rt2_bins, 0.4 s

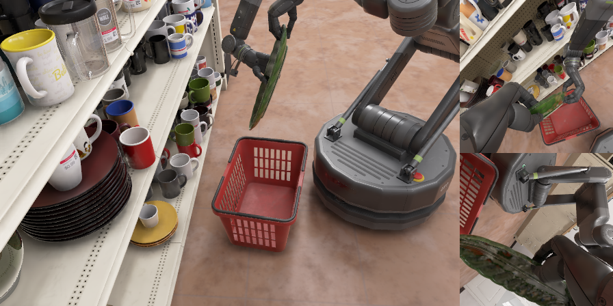R 344 -285 559, 57 82 -9, -81 53 -25, 0, tips 15 45 122, 19 58 125, 5 60 125, -13 60 121, -28 56 109. L 340 -207 749, -6 8 -100, -67 74 10, 0, tips 15 -38 124, 21 -51 125, 4 -52 125, -14 -51 122, -29 -50 110. Camera 1135 574 1231, -44 -63 -64, -77 63 -8

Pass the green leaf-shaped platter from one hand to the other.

0 123 130 122 133 140 127 255 125 104 140 127 147 137 128 138 132 128 134 130 127 131 128 131 124 126 137 140 128 255 127 128 128 128 128 128 128 127 128 129 129 128 128 128 128
